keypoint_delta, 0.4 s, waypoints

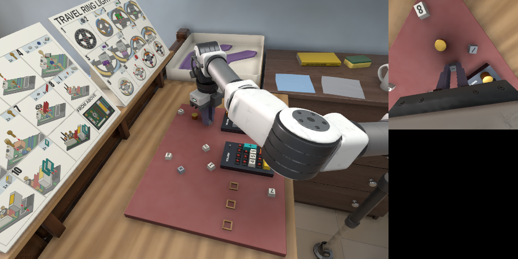R 21 481 584, 0 100 -1, 73 1 68, 15. Camera 1387, -4 67 74, 100 6 0

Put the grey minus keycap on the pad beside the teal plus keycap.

R526471458515501507487501492
